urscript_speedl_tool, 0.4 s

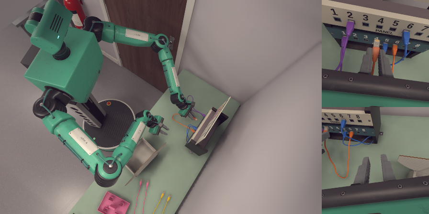R 81 1138 268, 67 71 -22, -32 0 -95, 23. L 280 1221 390, 62 66 -42, -57 3 -82, 12. Base. Camera 1396, 4 93 36, 100 -4 0

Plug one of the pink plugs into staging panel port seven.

speedl(in_tool([0.000, 0.000, 0.000, 0.00, 0.00, 0.00]), a=5) # right
rq_move(203) # right
speedl(in_tool([0.030, -0.005, 0.026, -0.21, -0.06, 0.21]), a=5) # left
rq_move(255) # left
set_base([0.000, 0.000, 0.000])
